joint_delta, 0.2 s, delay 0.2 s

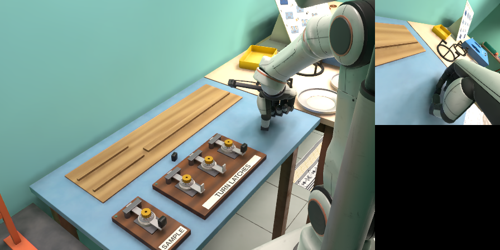R joints 14 3 128 -58 29 67, 548 -174 2, 0 -1 -100, 70 -72 0, 7, tips 24 45 155, 25 85 157, 9 62 105, -14 57 94, -30 55 84. Torso joints 359. Base. Camera -288 490 736, 75 -34 -57, -44 -90 -4

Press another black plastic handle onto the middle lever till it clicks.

R500500500500500500493t501507497i501493497m500500492r500500494l501501495 B500500500
